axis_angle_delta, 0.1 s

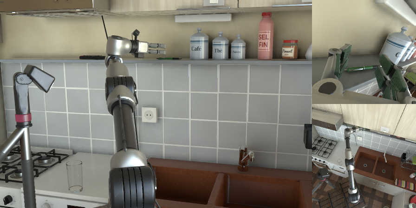R 735 632 1418, 98 15 -10, 15 -99 0, 66. Camera -125 -977 1483, 46 87 -18, 88 -47 -2

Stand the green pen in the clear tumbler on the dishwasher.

position: 0.2 0.1 -0.2; gripper: 8.8
